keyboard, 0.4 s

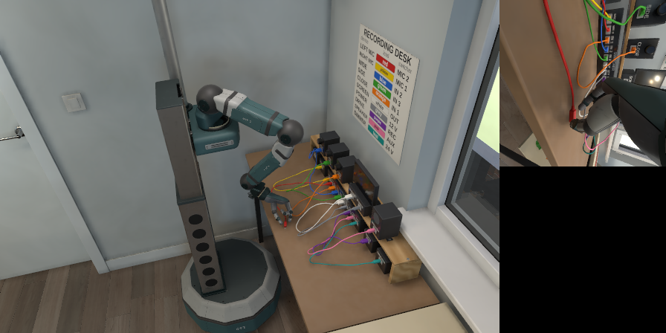R 49 1196 1171, 21 70 -68, 96 0 29, 13, tips 15 27 125, 16 66 126, 6 44 74. Base. Camera 1219, -5 60 80, 100 9 0

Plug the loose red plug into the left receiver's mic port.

> d1 f9 s1 i1
